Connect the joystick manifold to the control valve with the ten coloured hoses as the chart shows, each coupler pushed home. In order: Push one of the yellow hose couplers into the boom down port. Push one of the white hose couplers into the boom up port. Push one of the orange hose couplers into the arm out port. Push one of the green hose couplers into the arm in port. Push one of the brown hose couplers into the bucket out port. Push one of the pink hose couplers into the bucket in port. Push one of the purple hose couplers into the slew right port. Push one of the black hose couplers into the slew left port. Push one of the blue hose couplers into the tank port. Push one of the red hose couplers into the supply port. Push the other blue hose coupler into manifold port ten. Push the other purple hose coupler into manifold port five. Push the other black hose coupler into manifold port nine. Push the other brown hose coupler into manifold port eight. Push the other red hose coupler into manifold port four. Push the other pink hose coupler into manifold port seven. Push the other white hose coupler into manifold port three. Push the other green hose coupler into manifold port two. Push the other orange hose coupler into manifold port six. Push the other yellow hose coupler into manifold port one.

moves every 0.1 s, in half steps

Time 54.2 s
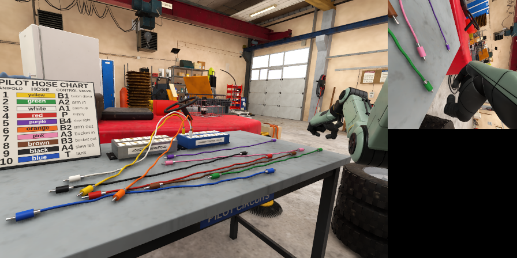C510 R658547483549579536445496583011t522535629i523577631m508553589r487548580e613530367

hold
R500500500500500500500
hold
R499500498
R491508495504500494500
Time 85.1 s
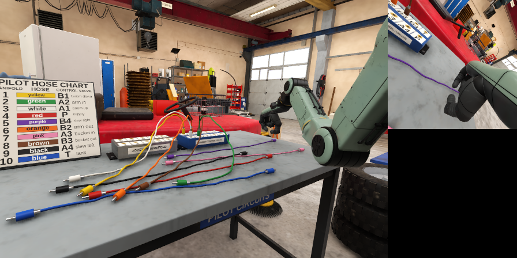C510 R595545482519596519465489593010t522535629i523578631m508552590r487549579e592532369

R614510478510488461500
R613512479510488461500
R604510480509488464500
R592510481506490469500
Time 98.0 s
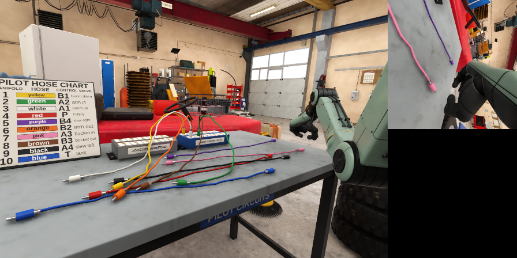C510 R632547475554579530455497589012t522535628i523578631m508553589r487549579e598537358

R503500503500500500500
hold
hold
R495510498504502494500
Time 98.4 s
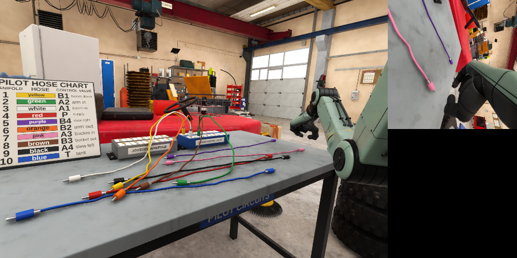C510 R632547476554579530455497589012t522535628i523578631m508553589r487549579e598537358

R487522495507502486500
R479536491509504479500
R474544489511504476500
R478546490512502477500
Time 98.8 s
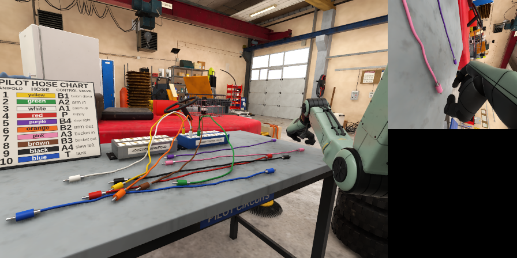C510 R629554474565568533457497590012t522535628i523578631m508553589r487549579e593541350

R486542493508502484500
R492534497505502491500
R497528499
R500518500
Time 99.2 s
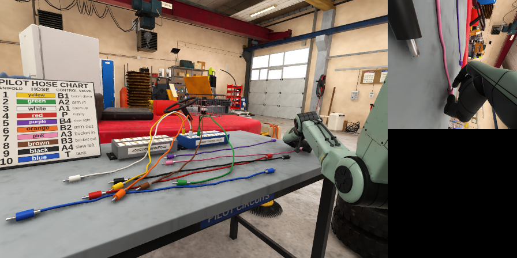C510 R627562474571562535458497591012t522535628i523578631m508553589r487549579e591543344

R500512500
hold
hold
Rt501503501i500496500
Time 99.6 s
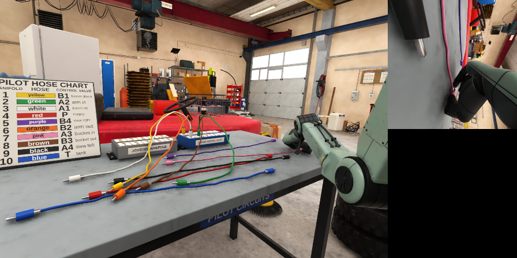C510 R627563474571561535458496591011t521535628i523578631m508553589r487549579e591543344

Rt501504501i501495500
hold
Rt501503500i501495500
Ri501495500
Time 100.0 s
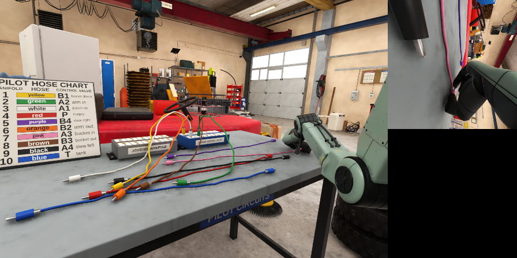C510 R627563474571561535458496591005t522539629i524573631m508553589r487549579e591543344

R501504497i501495500
Rt500502500i500495500
Rt500502498i500496498
Rt502510494i502489493m500500497r500500497
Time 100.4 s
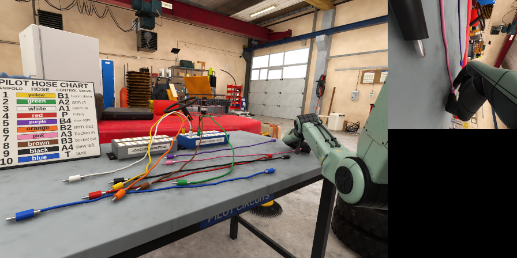C510 R627563474571561535458496591003t522540628i524570631m508553589r487549579e591543344

Rt503518490i504482489m500500496
R500504500t503520489i504481488r500500496
Rt503521489i504480488m500500496r500500497
Ri504479488m500500496r500500497
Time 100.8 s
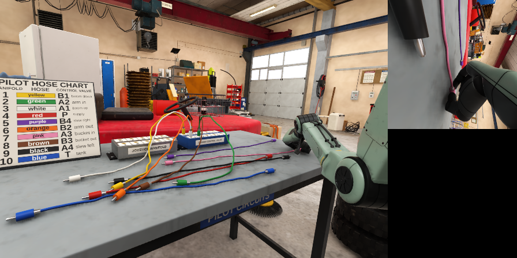C510 R627562474571561535458496591002t522540628i525570630m508553584r487549575e591543344

Rm500500496r500500497
Rm500500496r500501497
hold
Rm500500496r500501497
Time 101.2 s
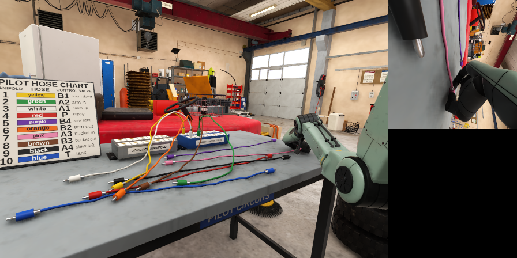C510 R627562474571561535458496591002t522540628i525569631m508553579r487550571e591543344

hold
Rm500501497r500501497
hold
hold
R499500498
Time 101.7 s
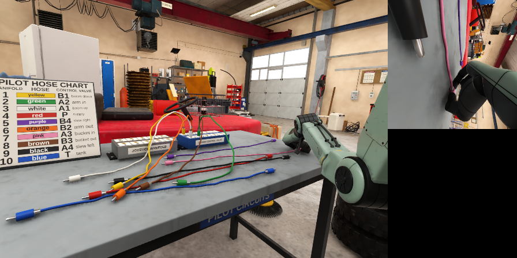C510 R627562474571561535458496591002t522540628i525569631m508554576r487551568e591543344

R497490499
R489474500498500505500t502520489i503481488r500501499
R476460504498502510500t502516492i502485491m500501498
R452454505495504519500t501511494i501489493r500501498
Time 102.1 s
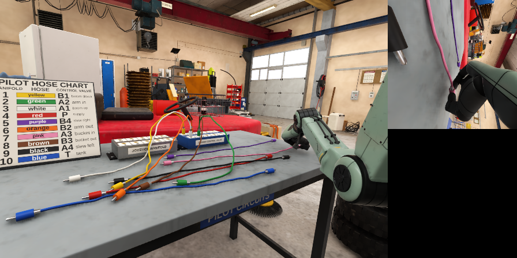C510 R624557474568564534459496591003t522540628i525569631m508554576r487552567e590543346

R430456508493506529500t501510496i501490495
R407462511490508539500t502511495i502489494m500500501r499500500
R394470512489510546500t502513494i503487493r500500501
R390472512490512548500t502516492i503485491
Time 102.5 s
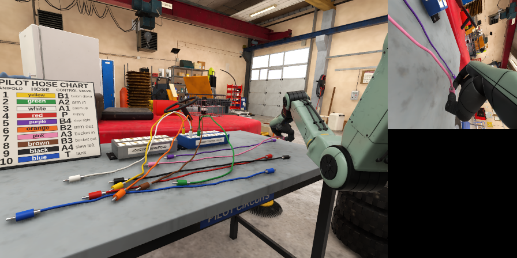C510 R604550476550583526466491594003t522540629i525569631m508555575r486552567e588539356

R390472512488510549500t502518491i503484490
R390474512488510549500t502520489i503482488
R390474512490510548500t503522488i505480487
R392474511490510548500
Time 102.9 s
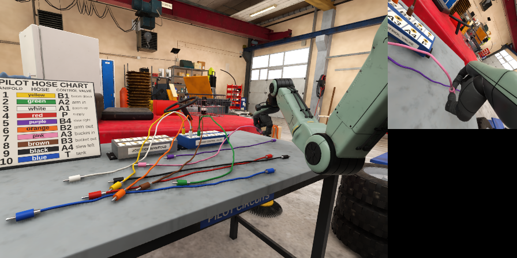C510 R578545478518597516478488597003t522540629i524569631m508555575r487552567e584534366

R394476510489510550500
R392476511491510550500
R393478513490510548500
R392480511490508548500
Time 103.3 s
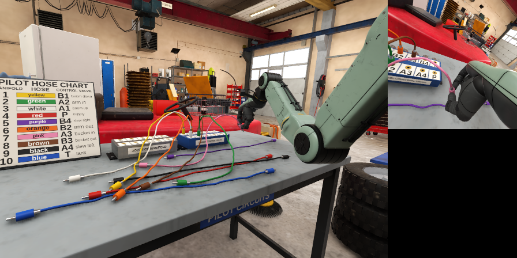C510 R552540480483598507490491599003t522540629i524569631m508555575r487552567e579530372

R394480510490508548500
R394480510492510547500
R398484510493510544500
R412500507494508537500
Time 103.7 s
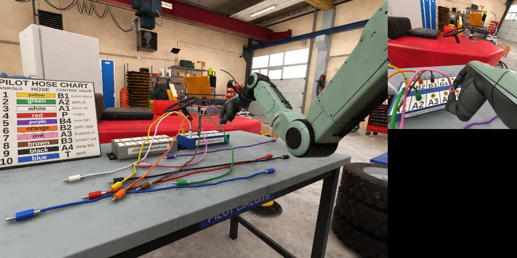C510 R527535482451587503499497600003t522540629i524569631m508555575r487552567e575527375

R431514505495506530500
R451526503497504519500
R470532502499502509500
R485530500502502504500
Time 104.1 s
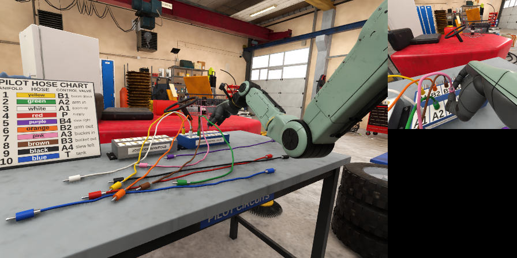C510 R515539483438579501502500600003t522540629i524569631m508555575r487552567e572528374

R494522500t502520489i504481487
R498510501t502516492i504485491m500500499r500500499
Rt501512494i502489493m500500498r500501499
Rt501509496i497490494m500500499
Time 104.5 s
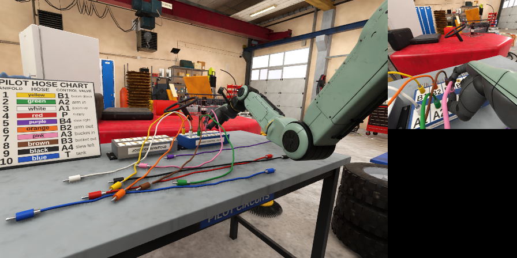C510 R514542483438578502503499600000t520542628i534568631m508555574r486552566e572529372

hold
Rt504508497m500500501r500499501
hold
hold
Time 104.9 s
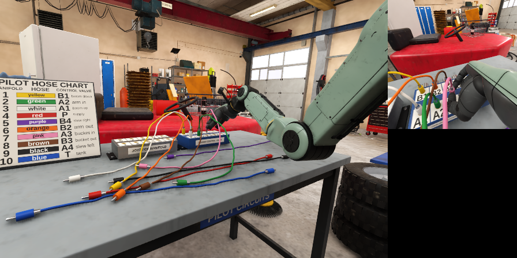C510 R514542483438578502503499600003t522540629i524569631m508555575r487552567e572529372

hold
hold
hold
hold
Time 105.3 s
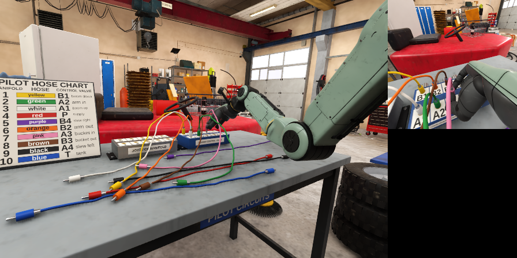C510 R514542483438578502503499600003t522540629i524569631m508555575r487552567e572529372

hold
R499506498
R498512494
R498516494
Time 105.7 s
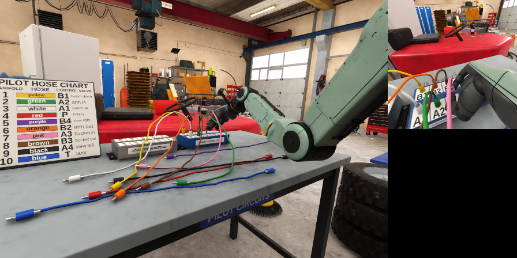C510 R513544482438578502503500600003t522540629i524569631m508555575r487552567e572529372

R498516496
R499514498
R500510500
R500510500t501512494i502489493m500499501
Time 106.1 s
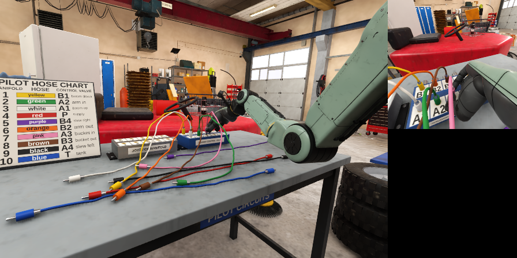C510 R513546482438578503503499600003t523540629i524569631m508555575r487552567e572530371

Rt501515493i503487492
Rt501517492i503485491
Rt501519491i503483490
Rt502521489i503481488
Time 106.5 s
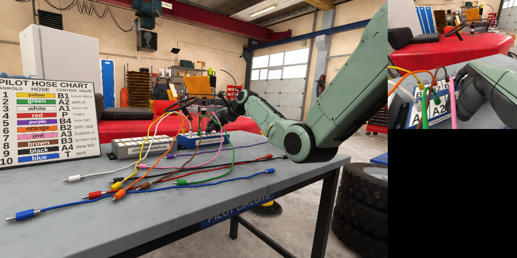C510 R513546482438578503503499600002t523540628i527569630m508554576r487552567e572530371

Rt502521488i502480487
R498508501
R498512501
R501516502
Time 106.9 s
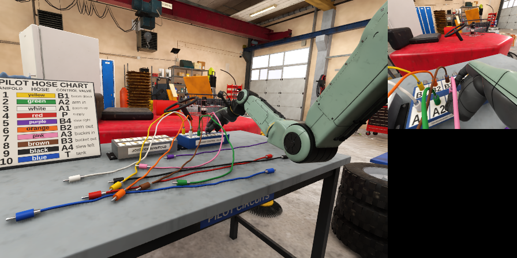C510 R513546482438578503503499600002t523540628i525569630m508554576r487552567e572530371

R501520502
R498520501
R498520501
hold
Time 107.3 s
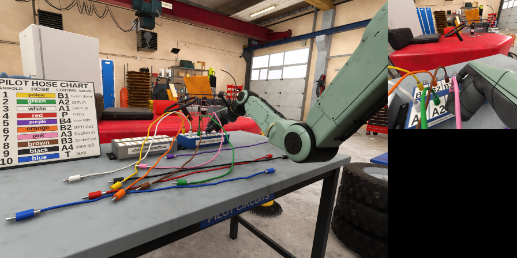C510 R514546482437578503503499600003t524540628i525569630m508554576r487552567e572530371

hold
R498504501
R498490501
R499488498
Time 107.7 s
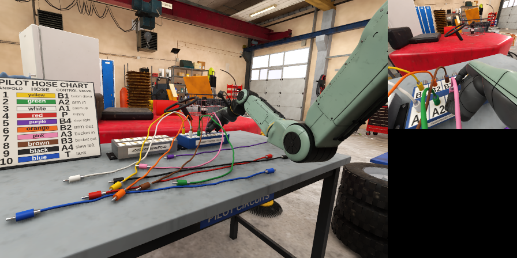C510 R513546483438578502503500600002t523540628i525569630m508554576r487552567e572530371

R505490496t501518491i503483490m500501499
R505500496t500514494i502487493m500501498r500501499
R502508499t500510496i501491495
R500514500
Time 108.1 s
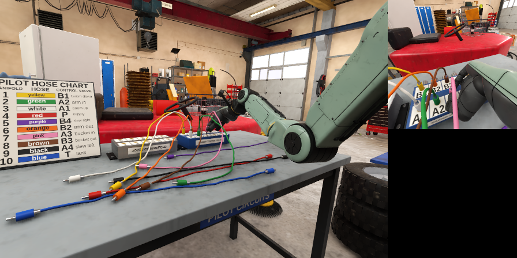C510 R514545482438578503503499600003t522540629i524569631m508555574r486553566e572530371

R500512500m500500501
R501508497t501511495i502489494r500499501
Rt502513494i503487493
Rt502515493i503485491
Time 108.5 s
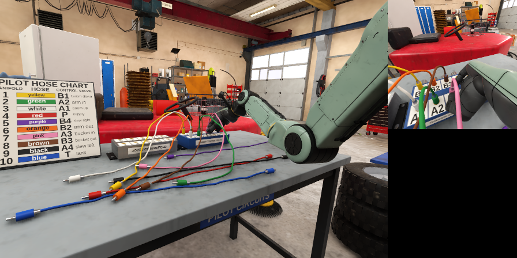C510 R514547482438578503503499600003t522540628i524570631m508555575r487552567e573530370

Rt502517491i503483489
Rt502519490i503481488
Rt503521488i504479486
R498504501t503520489
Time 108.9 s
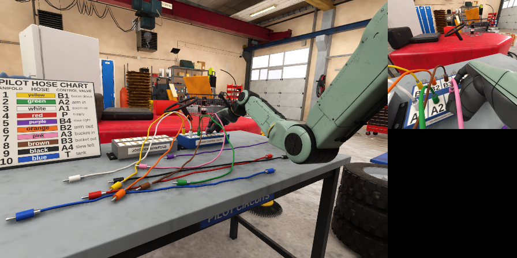C510 R514547482438578503503499600002t522541628i526570631m508555575r487552567e573530370

R494506502
R494508502
R496512502
R496514502
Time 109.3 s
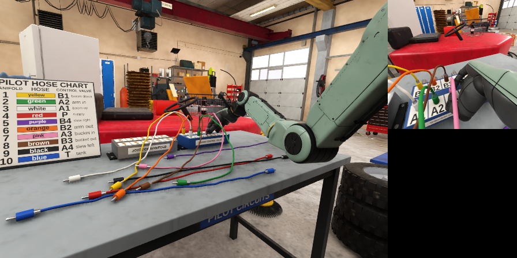C510 R514547482438578503503499600002t522541628i525570631m508555575r487552567e573530371

hold
hold
hold
R496512500498500501500t503522488
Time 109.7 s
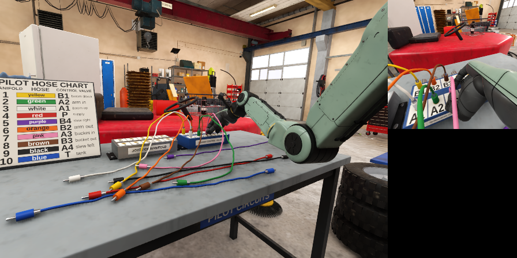C510 R514548482438578503503499600003t522540628i525570631m508555575r487552567e573530371

R496518500i504478486
R496520500497500499500
R494524500
R494526500
